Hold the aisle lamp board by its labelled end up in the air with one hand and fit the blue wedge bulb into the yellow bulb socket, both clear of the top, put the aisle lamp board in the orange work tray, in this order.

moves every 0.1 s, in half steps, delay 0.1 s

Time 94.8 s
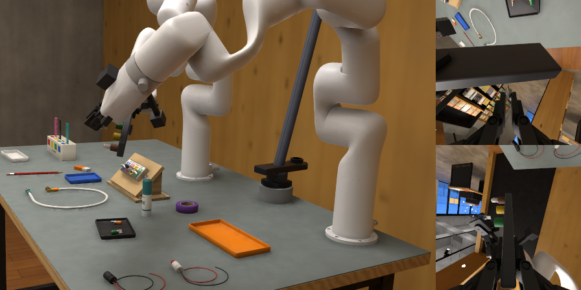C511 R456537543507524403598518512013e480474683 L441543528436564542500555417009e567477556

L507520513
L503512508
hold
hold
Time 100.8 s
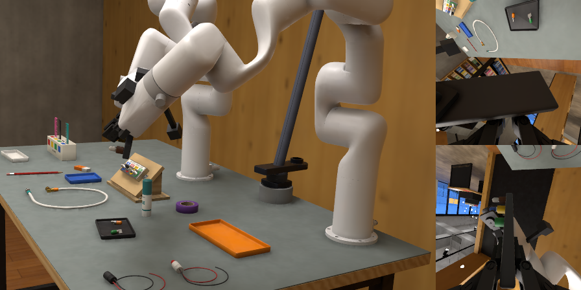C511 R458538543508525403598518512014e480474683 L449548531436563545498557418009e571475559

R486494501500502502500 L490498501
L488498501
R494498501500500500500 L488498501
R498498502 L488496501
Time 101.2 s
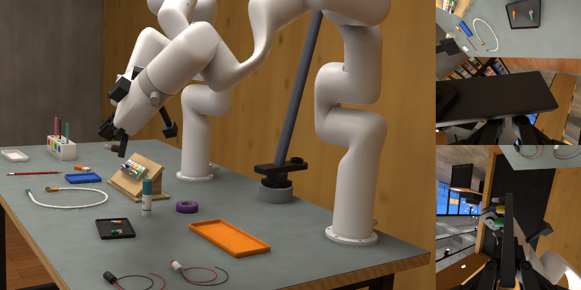C511 R456537543507525403598518511013e480474683 L447547531437563545498557418009e570476558

R502500500500498500500
hold
R506500499
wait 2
L502500500
L504500500500500502510
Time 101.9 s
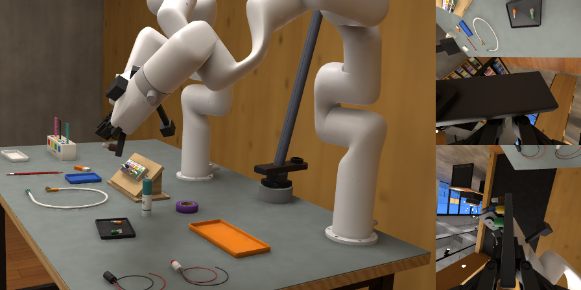C511 R455537543507525403598519511013e480474683 L446547531437563545498557418009e569476557

L504500500500500500506
hold
hold
hold
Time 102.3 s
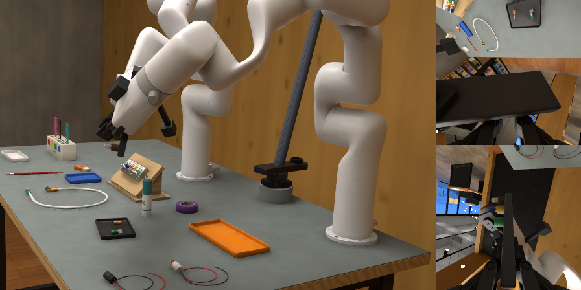C511 R456537543508525403598518512013e480474683 L446547531437563545498557418015e570476558

L496498498
L492494495
R502502500 L491488493
R506504503500496502500 L493482489
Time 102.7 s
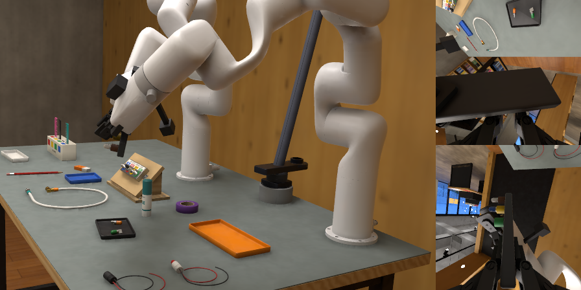C511 R456537543507525403598518512013e480474683 L445546530437563545498557418015e569476557

R516512504497488508500 L508472485
R526518505497482514500 L524462480
R540530506496472520500 L538456480
R549538509494464523500 L546460484500500500500
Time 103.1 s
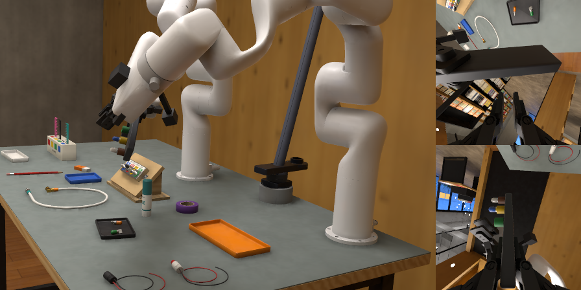C511 R462541544518524405593528525013e479474682 L449538527437563545498556417015e572475559

R555544510493460525500 L541472488
R559544510493458527500 L529478491
R561544510493458529500 L514492499
R559546512493458529500
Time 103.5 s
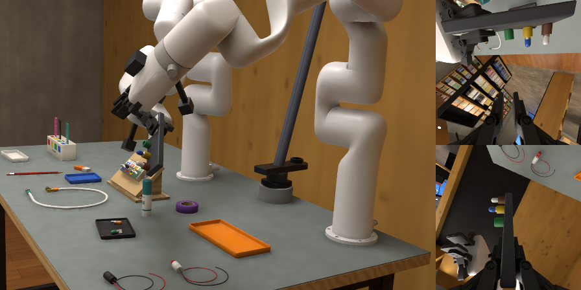C511 R474550546540526412574547548013e477476679 L456534525437563545498556417015e576474562

R559546512493458527500
R559546512493458527500
R559546512493456529500
R559546512493456529500
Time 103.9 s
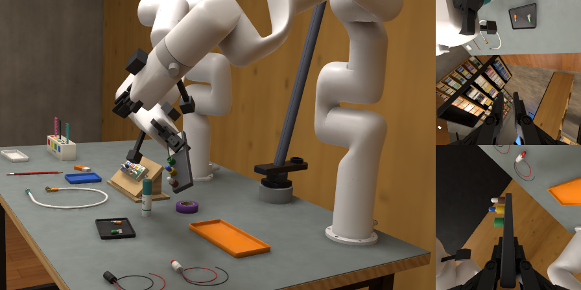C511 R487561549559533426545562564013e474478673 L456534525437563545498557418015e576474562

R559544510493458527500
R559546510493460527500
R557546512493458529500
R557546512493458529500
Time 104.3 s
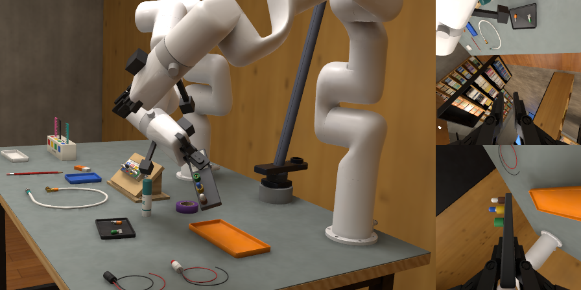C511 R501572551572545448505572569013e472481667 L456534525437563545498557418015e576474562

R557544512493460529500
R557544512493460529500
R549540509493464525500
R541534508496468522500
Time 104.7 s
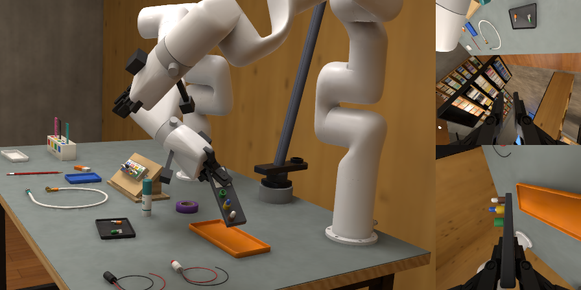C511 R511580553575556464475573563013e473485660 L456534525437563545498557418015e576474562

R529526507496478516500
R520514504497486510500
R508508501
R502502500500498502500
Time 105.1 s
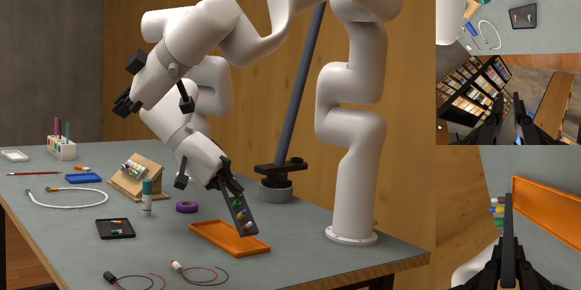C511 R516584554574562472462572558013e474487658 L456534525437563545498557418015e576474562

hold
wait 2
R500502500
R502506500
R502514498
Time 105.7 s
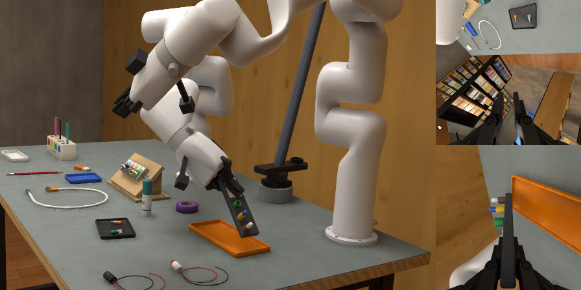C511 R516584554573562472461572558013e475487657 L456534525437563545498557418015e576474562

R502520498
R500524498
R500524498
R500518496
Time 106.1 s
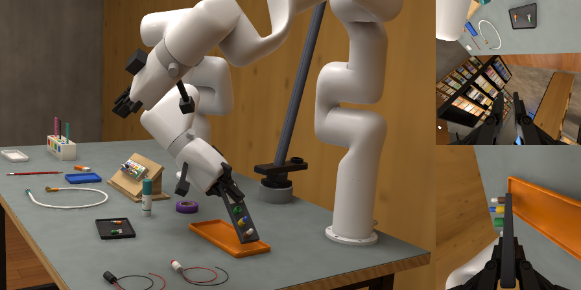C511 R516589554573562472461572558013e474489655 L456534525437563545498557418015e576474562

R502514498
R500508498
R500506500498500498529
hold
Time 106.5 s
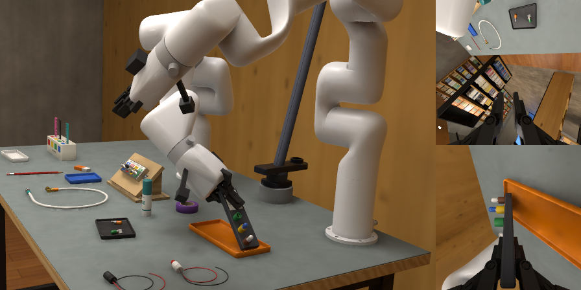C511 R516591553573562472461572558013e473490653 L456534525437563545498557418015e576474562

hold
hold
hold
hold
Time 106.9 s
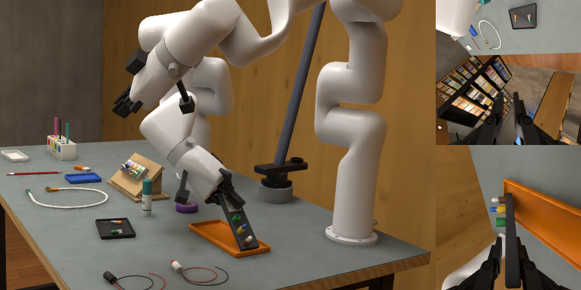C511 R516591553574561472462572558029e473490653 L456534525437563545498557418015e576474562

hold
hold
hold
R498498502502500502500
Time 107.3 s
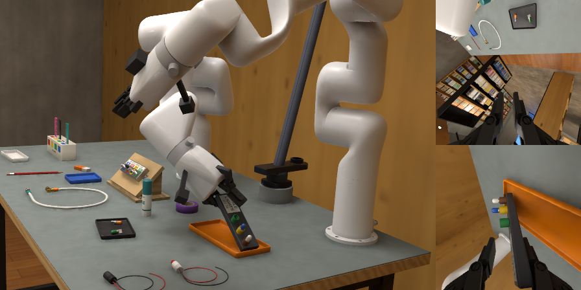C511 R516591553574561472462572558042e473490653 L456534525437563545498557418015e576474562

R495494506504500502500
R493490509506500505500
R490492515508500505500
R488494519508500505500
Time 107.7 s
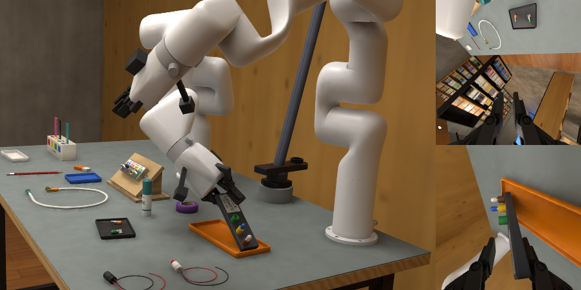C511 R515590555572564474460569560042e474488655 L456534525437563545498557418015e576474562

R486504521510500505500
R486518521510500505500
R486530521508500505500
R483542524508500505500
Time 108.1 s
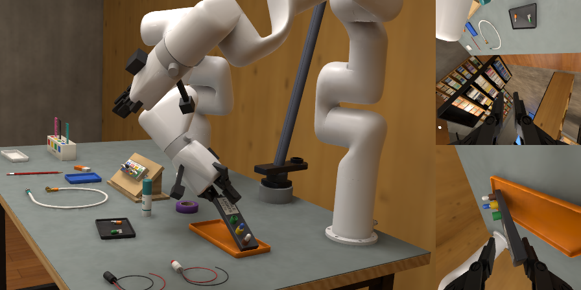C511 R512593560570568478458564564042e474488656 L456534525437563545498557418015e576474562

R484544522506500505500
R486540521506500505500
R488536521
R488526519504500502500
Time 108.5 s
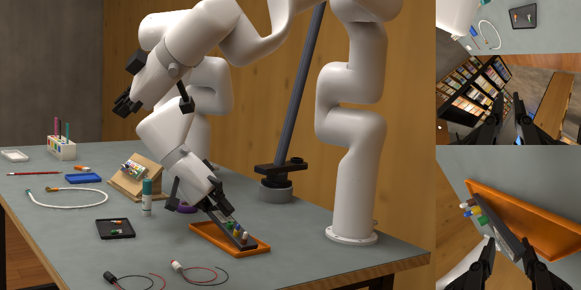C511 R509602564568571481456560567042e473489655 L456534525437563545498557418015e576474562

R488518519
R488506515
R491502513
R495498508
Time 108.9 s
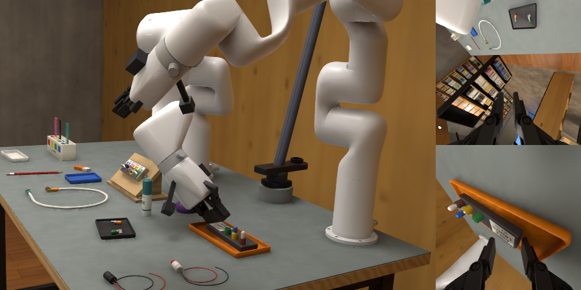C511 R507604568567571481456559568042e473489655 L456534525437563545498557418015e576474562

R497500506
hold
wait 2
R498498500
R494494501
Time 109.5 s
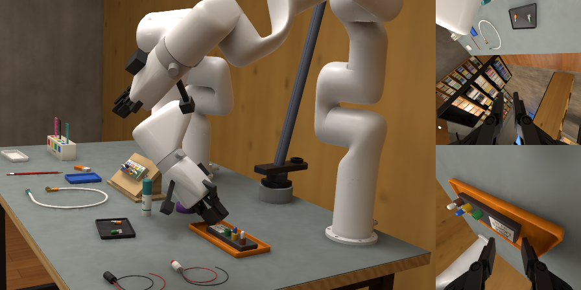C511 R506604569567571482456559568042e473488656 L456534525437563545498557418015e576474562

R488482503
R485472505
R483456504
R479446506
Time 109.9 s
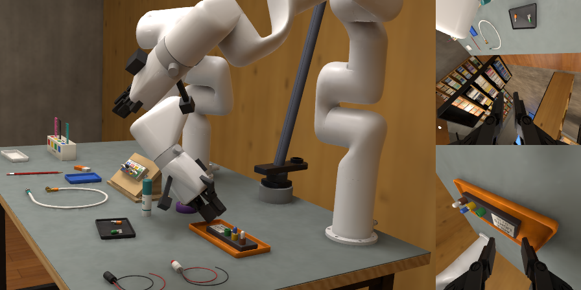C511 R504600569567572481456559567042e473485660 L456534525437563545498557418015e576474562

R476432504
R479430506
R481436506
R481446504
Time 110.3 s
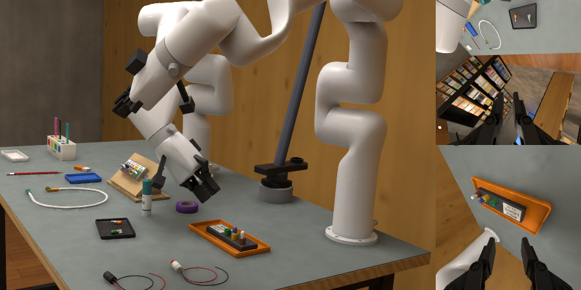C511 R499586570567572481456559567042e475480668 L456534525437563545498557418015e576474562

R488460503
R494472501
R496488502
hold
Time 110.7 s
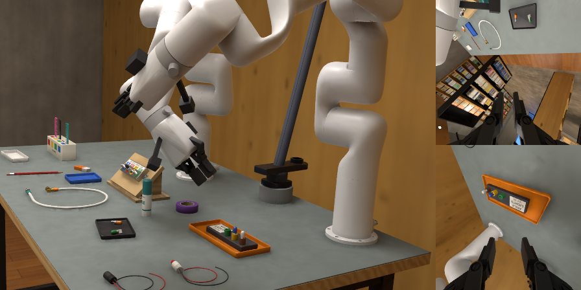C511 R497578571567572481456559568042e476479671 L456534525437563545498557418015e576474562

hold
hold
hold
hold
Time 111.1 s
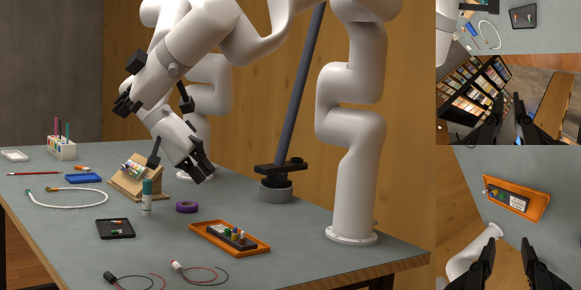C511 R497578571567572482456559568042e476479671 L456534525437563545498557418015e576474562

hold
hold
hold
hold
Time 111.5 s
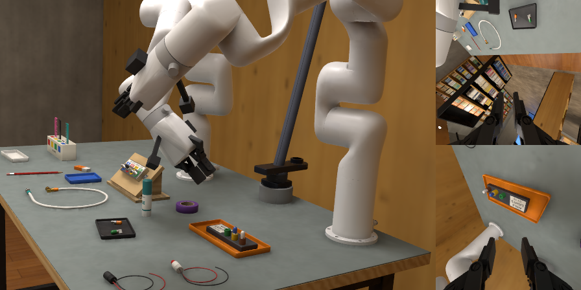C511 R497578571567572482456559567042e476479671 L456534525437563545498557418015e576474562

done
